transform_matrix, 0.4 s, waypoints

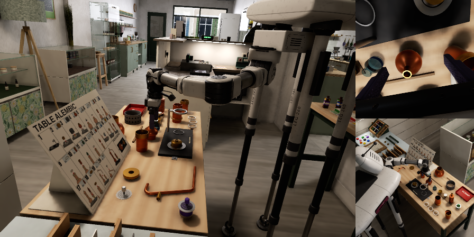R 688 -144 100, 0 0 -100, 38 93 0, 110. Base. Camera 922 867 511, -31 -88 -35, -95 31 6
matrix: -0.926 0.378 0.005 0.688 0.378 0.926 0.000 -0.144 -0.005 0.002 -1.000 0.100; gripper: 0.110
base: 0.000 0.000 0.000

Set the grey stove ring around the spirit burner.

matrix: -0.926 0.378 0.008 0.742 0.378 0.926 -0.007 -0.286 -0.010 -0.003 -1.000 0.107
